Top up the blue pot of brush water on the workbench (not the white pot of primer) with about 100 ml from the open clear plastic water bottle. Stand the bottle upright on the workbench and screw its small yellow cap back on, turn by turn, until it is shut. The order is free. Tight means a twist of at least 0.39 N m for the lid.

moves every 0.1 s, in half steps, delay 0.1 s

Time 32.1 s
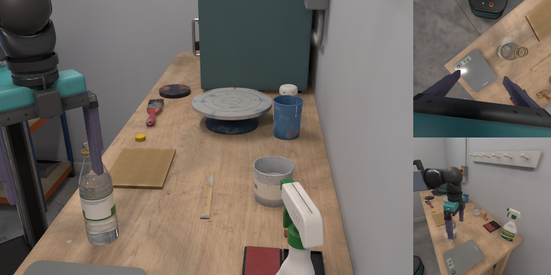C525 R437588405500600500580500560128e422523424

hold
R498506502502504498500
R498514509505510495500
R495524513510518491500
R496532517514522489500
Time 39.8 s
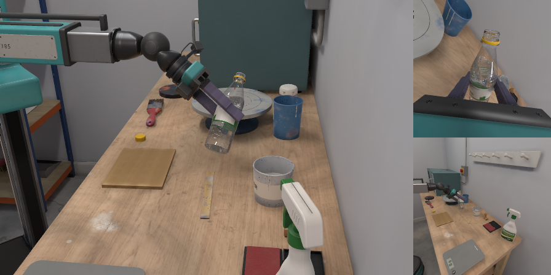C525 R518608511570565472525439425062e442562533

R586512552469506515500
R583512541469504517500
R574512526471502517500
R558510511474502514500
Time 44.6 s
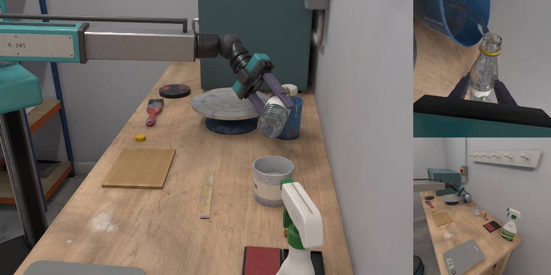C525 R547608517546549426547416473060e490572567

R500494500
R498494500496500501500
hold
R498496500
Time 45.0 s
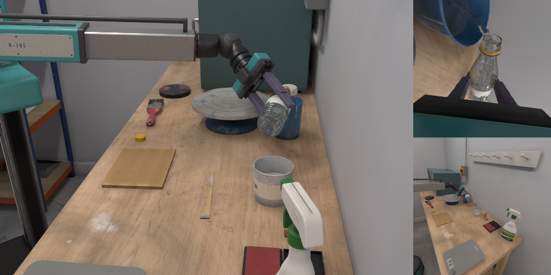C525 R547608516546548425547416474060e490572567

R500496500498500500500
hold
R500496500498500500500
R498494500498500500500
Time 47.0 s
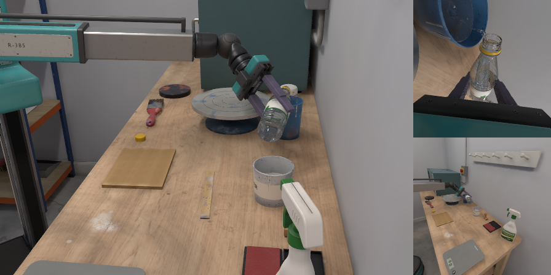C525 R547611517548554431544417465060e489571565

R502508508521500491500
R501506506513500495500
hold
hold
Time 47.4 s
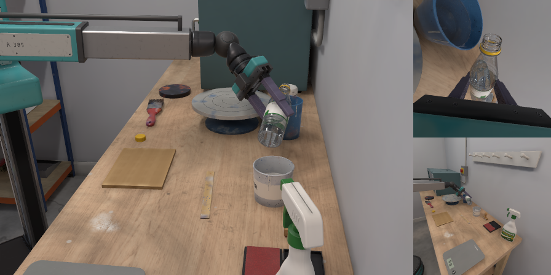C525 R547613519551561439539421454060e487569561

hold
hold
hold
hold
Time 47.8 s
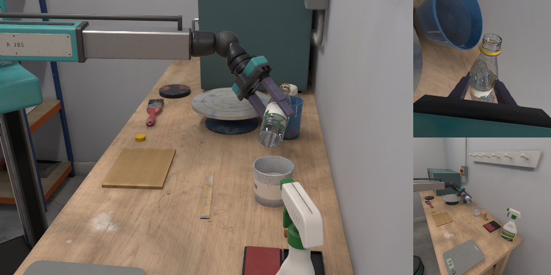C525 R547613518550561439539421454060e487569561

hold
hold
hold
hold
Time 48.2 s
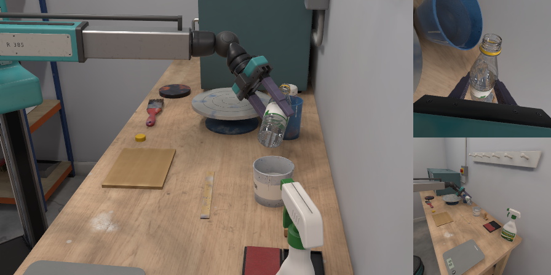C525 R547613518550561439539421454060e487569561

hold
hold
hold
hold
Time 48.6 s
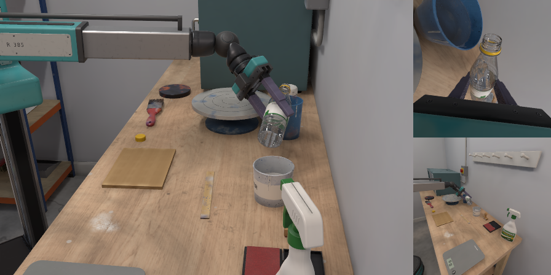C525 R547613518550561439539421454060e487569561

hold
hold
hold
hold
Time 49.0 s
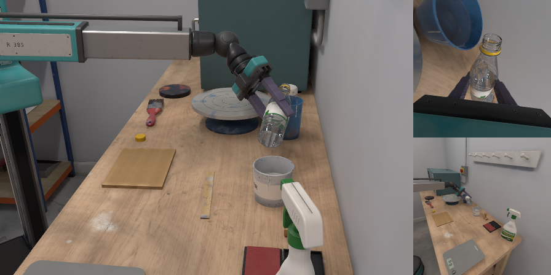C525 R547613518550561439539421454060e487569561

hold
hold
hold
hold
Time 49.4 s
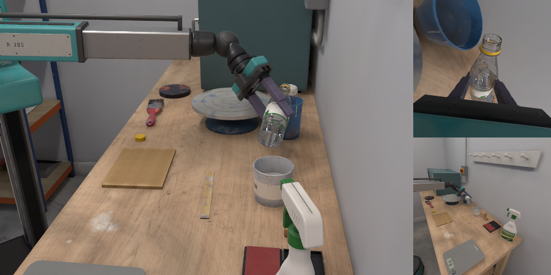C525 R547613518550561439539421454060e487569561

hold
hold
hold
hold
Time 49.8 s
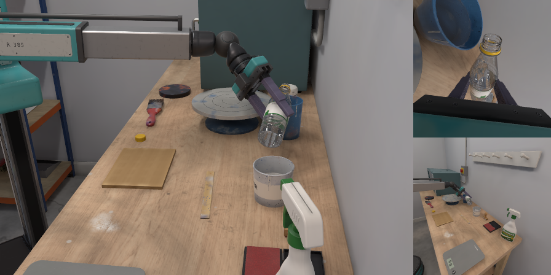C525 R547613518550561439539421454060e487569561

hold
hold
hold
hold
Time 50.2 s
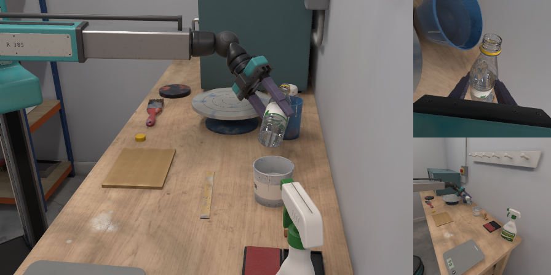C525 R547613518550561439539421454060e487569561

hold
hold
hold
hold
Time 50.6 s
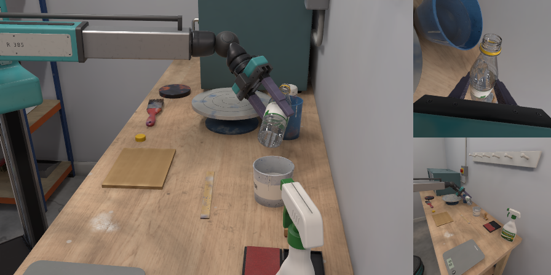C525 R547613518550561439539421454060e487569561

hold
hold
hold
hold
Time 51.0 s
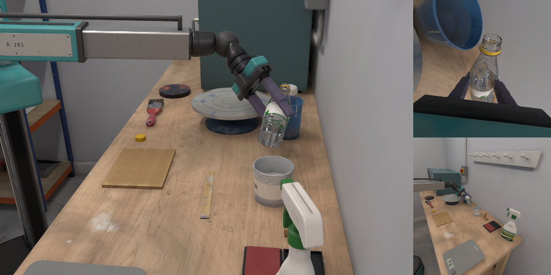C525 R547613518550561439539421454060e487569561

hold
hold
hold
R484494504507500496500
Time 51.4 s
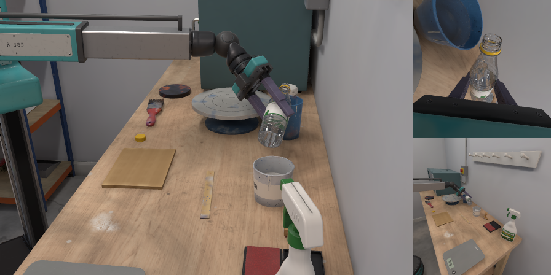C525 R547613518550561439539421454060e487569561

R469490507517500492500
R457486510524498490500
R453484511530496489500
R454482513534494488500
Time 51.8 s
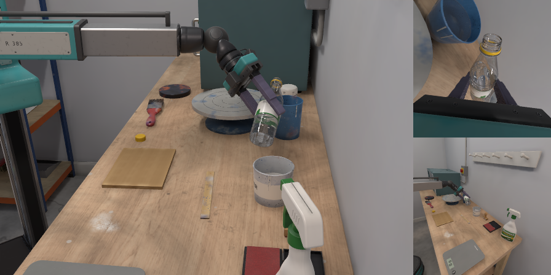C525 R542612520554565446536424445060e480565558

R458482512536494488500
R465484510534490488500
R471486509535488490500
R475488506535486490500
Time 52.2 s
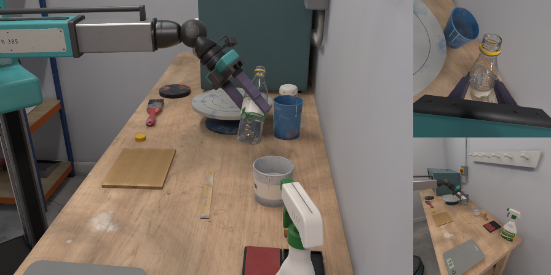C525 R533608523563571470534440428060e465559547

R476488503535486492500
R480490503533486492500
R486492503533484492500
R488494503536484494500
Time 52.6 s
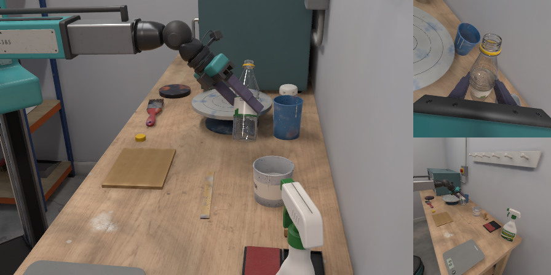C525 R528606523570572496538458418060e456557533

R490496500536484496500
R490500502536484496500
R492504502536484498500
R494506501536486498500
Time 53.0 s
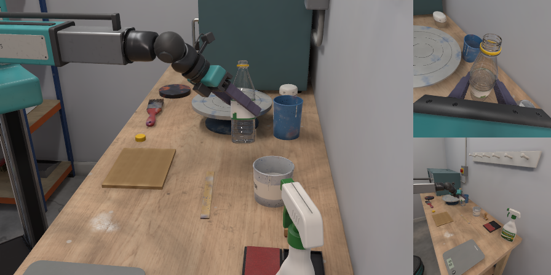C525 R526606524571568519546476415060e453559517

R496512499534486498500
R498528498527488500500
R499542496519488502500
R500546498
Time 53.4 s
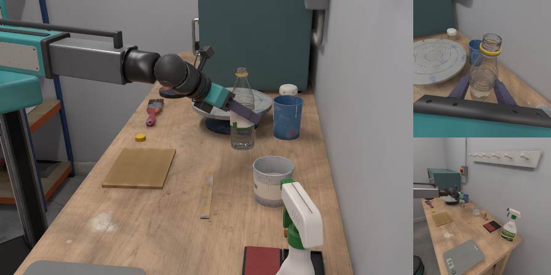C525 R525611523568559544556497417060e454567503

R500538498
R498520500500500500500
hold
hold
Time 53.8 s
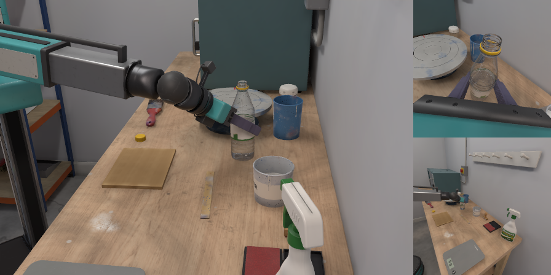C525 R525618523567558547558500418060e456575500

hold
hold
hold
hold
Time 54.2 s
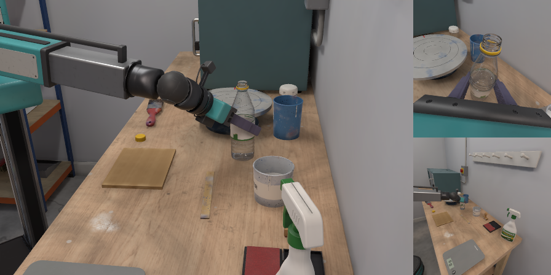C525 R525618523567558547557500418060e456575500

hold
hold
hold
hold
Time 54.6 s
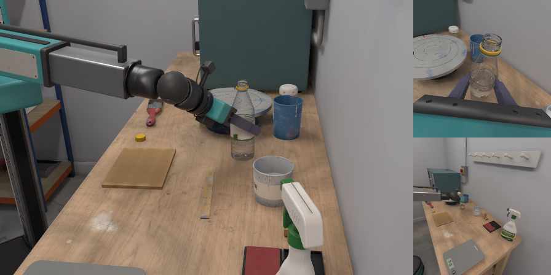C525 R525618523567558547557500418060e456575500

hold
hold
hold
hold
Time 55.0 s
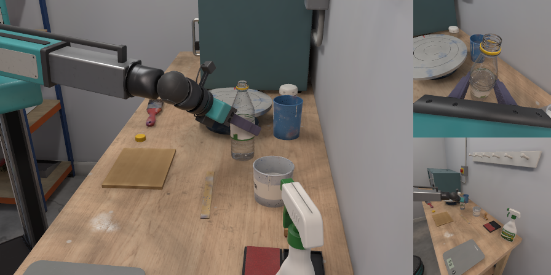C525 R525618523567558547557500418060e456575500

hold
hold
hold
hold
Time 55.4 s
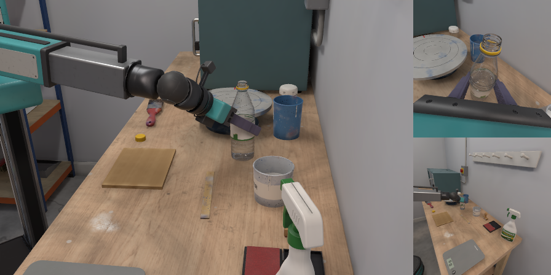C525 R525618523567558547557500418060e456575500

hold
hold
hold
hold
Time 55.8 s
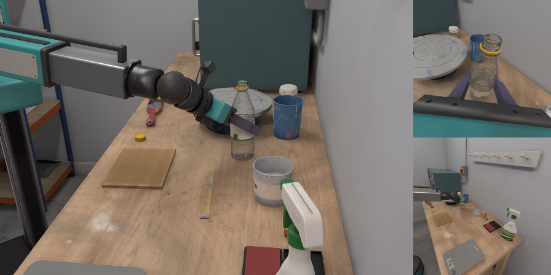C525 R525618523567558547557500418060e456575500

hold
hold
hold
hold
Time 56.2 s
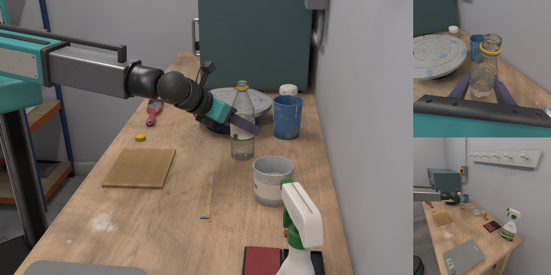C525 R525618523567558547557500418060e456575500

hold
hold
hold
hold
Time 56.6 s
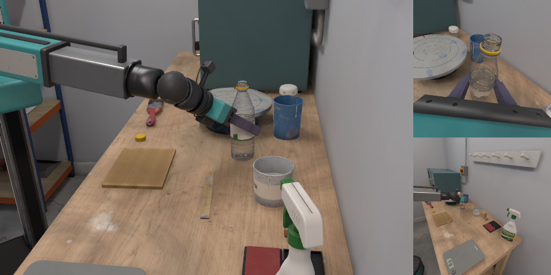C525 R525618523567558547557500418060e456575500

hold
hold
hold
hold
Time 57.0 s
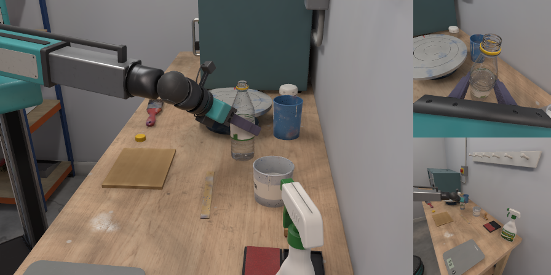C525 R525618523567558547557500418060e456575500

hold
hold
hold
hold
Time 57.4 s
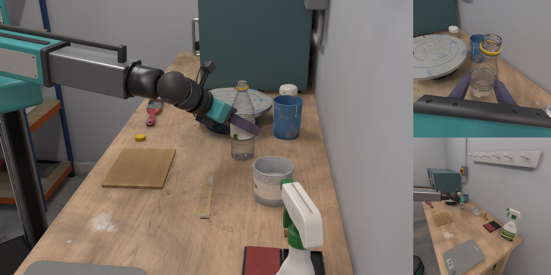C525 R525618523567558547557500418060e456575500

hold
hold
hold
hold
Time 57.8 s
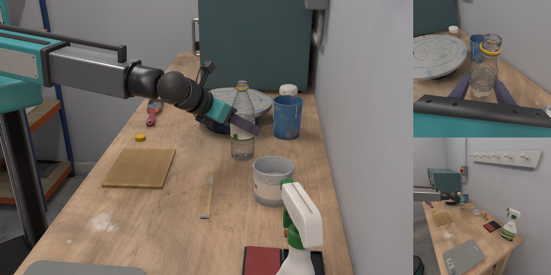C525 R525618523567558547557500418060e456575500

hold
hold
R500500498502500500530
hold
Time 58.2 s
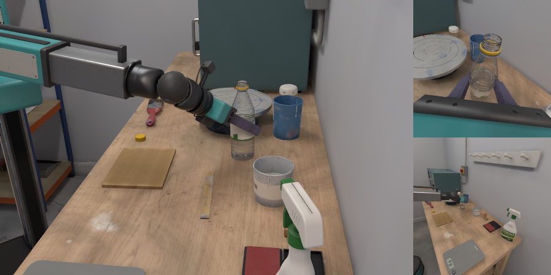C525 R525618523567558547557500418060e456575500

R500502500500500500500
hold
hold
hold
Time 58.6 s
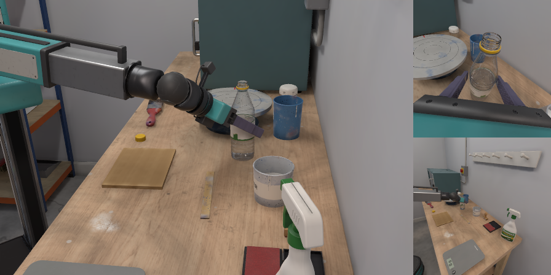C525 R525618523567558547557500418090e456575500

hold
hold
R492490494500500500508
R477476481
